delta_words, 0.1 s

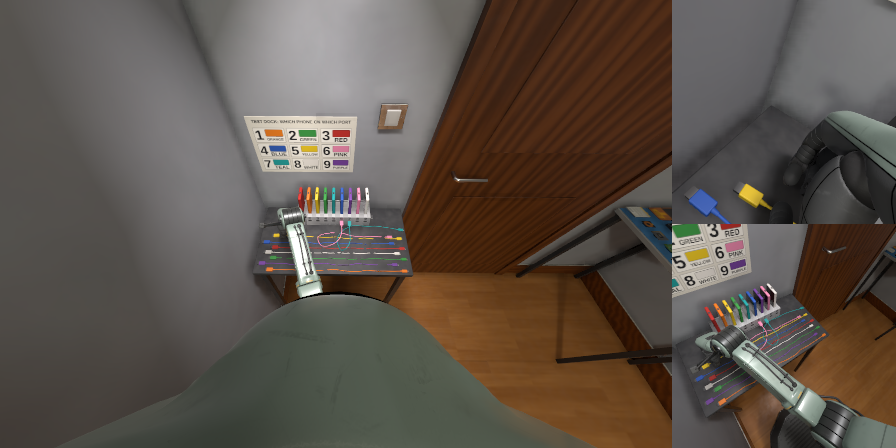R -237 829 546, -23 97 -10, -14 6 99, 10, tips 22 36 128, 23 77 131, 8 53 90, -14 49 79. Base. Camera 1644, 0 82 58, 100 0 0

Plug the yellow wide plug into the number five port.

R left 12 down 16 away 2 ccw 4 open 1t500499501i500499500m499500500r500500500 B500500500
